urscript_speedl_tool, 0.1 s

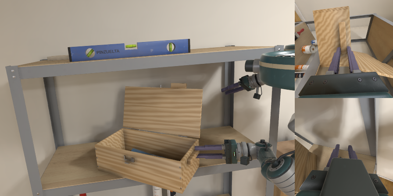R 398 275 1179, -70 40 59, 70 54 46, 29. L 166 415 792, -98 5 20, -5 -100 1, 21. Camera 510, -2 23 97, 100 7 0

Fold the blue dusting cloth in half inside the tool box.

speedl(in_tool([0.000, 0.000, 0.000, 0.00, 0.00, 0.00]), a=5) # right
rq_move(164) # right
speedl(in_tool([0.024, 0.006, 0.117, 0.00, -0.16, 0.04]), a=5) # left
rq_move(255) # left
